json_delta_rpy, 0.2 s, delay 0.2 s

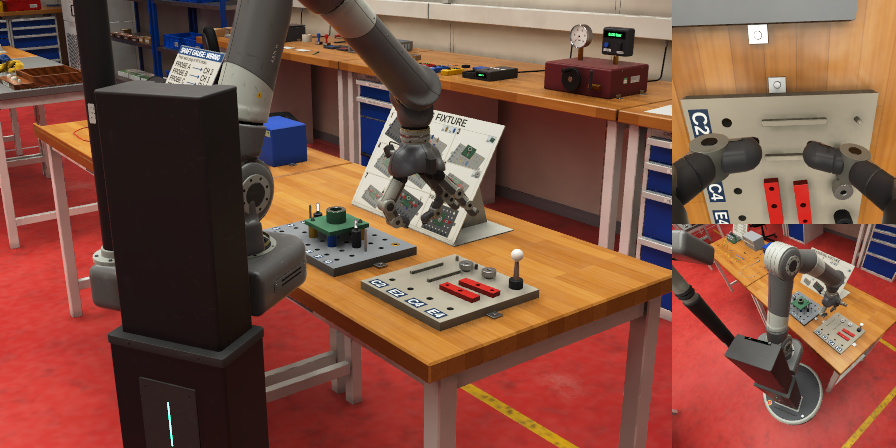R 446 -193 118, 1 0 -100, 81 -58 1, 30, tips 0 -29 158, 30 124 158, 0 25 160, -30 125 157. Base. Camera -1105 -778 674, 85 42 -32, 44 -90 -3

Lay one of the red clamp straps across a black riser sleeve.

{"arm": {"position": {"x": -8.0, "y": -19.3, "z": -2.8}, "rotation": {"roll": 0.2, "pitch": 0.0, "yaw": -22.2}, "grip": 0.19}}
